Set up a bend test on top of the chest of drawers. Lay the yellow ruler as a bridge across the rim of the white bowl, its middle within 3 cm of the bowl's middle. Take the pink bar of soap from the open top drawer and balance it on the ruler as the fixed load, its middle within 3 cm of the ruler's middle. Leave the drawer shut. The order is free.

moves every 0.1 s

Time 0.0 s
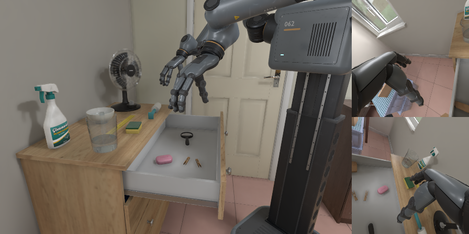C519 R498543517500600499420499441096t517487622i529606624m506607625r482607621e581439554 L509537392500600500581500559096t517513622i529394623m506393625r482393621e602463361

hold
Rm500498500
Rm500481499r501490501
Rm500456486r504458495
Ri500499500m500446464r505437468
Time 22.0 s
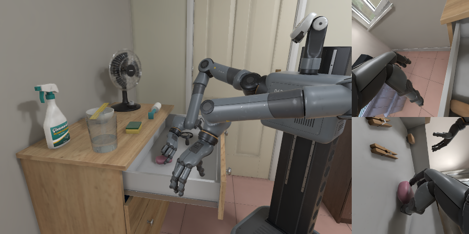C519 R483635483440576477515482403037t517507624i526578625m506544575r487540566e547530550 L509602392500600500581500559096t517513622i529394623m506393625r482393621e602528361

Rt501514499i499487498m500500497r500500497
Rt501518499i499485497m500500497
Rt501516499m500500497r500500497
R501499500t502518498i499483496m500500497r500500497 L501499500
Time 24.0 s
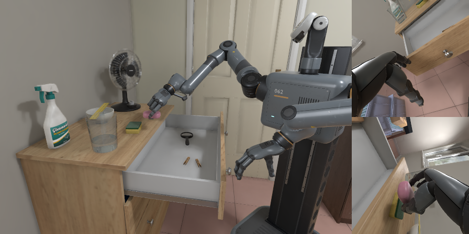C519 R466577495435576501476482405033t516511624i526576625m506545564r487542557e574506554 L569607404496600500599504489096t517513622i529394623m506393625r482393621e646522338

R455481516500517500500 L505524504
R454483518501517500500 L499514502500501500500
R453484518501518501500 L498507501
R454486518501518501500
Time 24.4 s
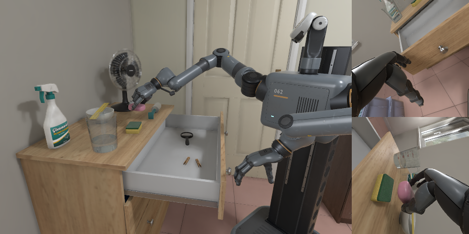C519 R447570504439577518452482414033t516511624i526576625m506545564r487542557e565515557 L569612406496600500599504487096t517513622i529394623m506393625r482393621e643526337

R453486518501517501500
R453488519501517501500
R453490519500517501500
R452492519500518501500
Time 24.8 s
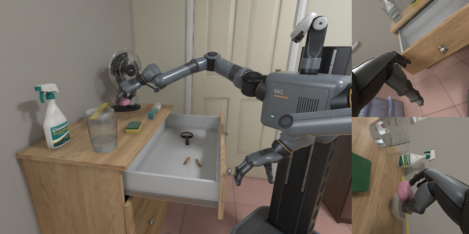C519 R426565514445577533431482430033t516511624i526576625m506545564r487542557e552520551 L569612405496600500599504487096t517513622i529394623m506393625r482393621e643526337

R452492520501518501500
R452493520502517501500
R452494520501516501500
R453495520501514501500e463515456
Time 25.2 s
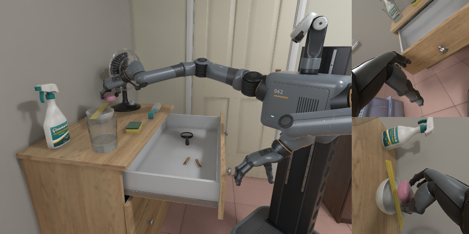C519 R406562524456577546416482449033t516511624i526576625m506545564r487542557e536528539 L569612406496600500599504487096t517513622i529394623m506393625r482393621e643526337

R460497517501510500500
R467497514501506501500
R476500511
R484502507
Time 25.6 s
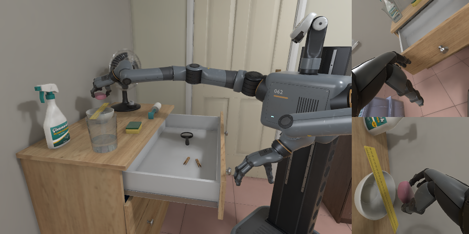C519 R394562530460577549412482457033t516511624i526576625m506545564r487542557e524534519 L569612405496600500599504487096t517513622i529394623m506393625r482393621e643526337

R492502502
hold
R500499500501500500500
hold
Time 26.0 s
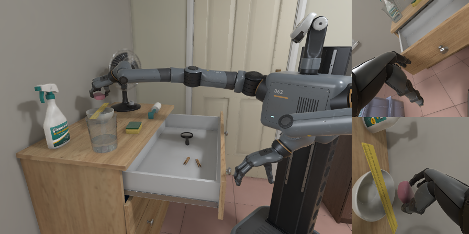C519 R392562531460577550412482456033t516511624i526576625m506545564r487542557e521536511 L569612405496600500599504487096t517513622i529394623m506393625r482393621e643526337

hold
Rt504517498r500501499
R500503500e500503500 L501503500e500501501
R500510500e500511500 L501511500e500509501
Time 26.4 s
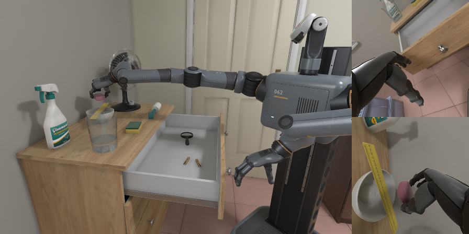C519 R392564531459576550412482456034t518510623i526576625m506545564r486543556e521537510 L569613405496600500599504487096t517513622i529394623m506393625r482393621e643527337

R500518500e500518501 L500518500e499517500
R500522500e501519504 L500522500e499520500
R500521500e501519503 L500521500e500520500
R501514500e500518498 L500515500e502517500
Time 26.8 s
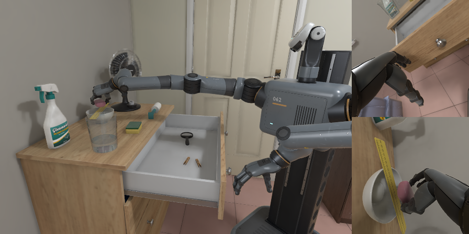C519 R392573531460576550412482456034t518510623i526576625m506545564r486543556e521545511 L569623406496600501599504487096t517513622i529394623m506393625r482393621e643535337

R501505499 Le503510500
Rt501518498
hold
L501501500
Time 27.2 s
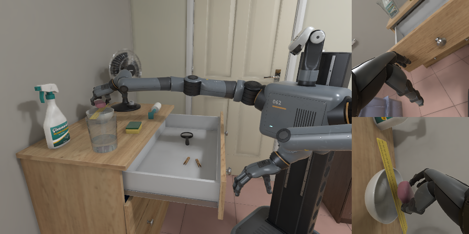C519 R392573531459577550412482456034t517510623i526576625m506545564r486543556e521547510 L569623405496600500599504487096t517513622i529394623m506393625r482393621e643537337

hold
R500501500
R501502499
R501504498
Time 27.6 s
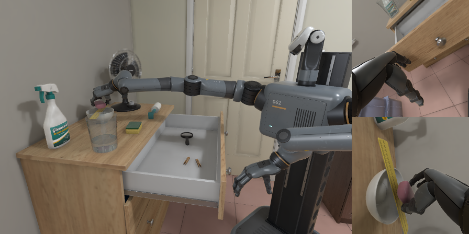C519 R392574530460577550412482456034t517510623i526576625m506545564r486543556e521548511 L569623405496600500599504487096t517513622i529394623m506393625r482393621e643537337

R501506499
R500508499
R500507499
R500506498
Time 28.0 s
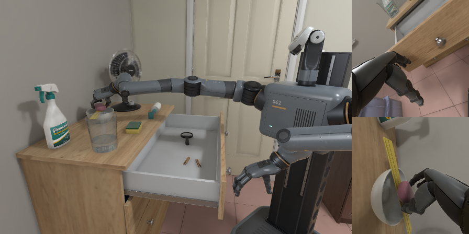C519 R392578530460577550412482456034t517510623i526576625m506545564r486543556e521549513 L569623405496600500599504487096t517513622i529394623m506393625r482393621e643537337

R501503500
R501501500t502513499i499487497
Rt501504500i500495500
Rt500499500i500501500
Rt500499500i500501500
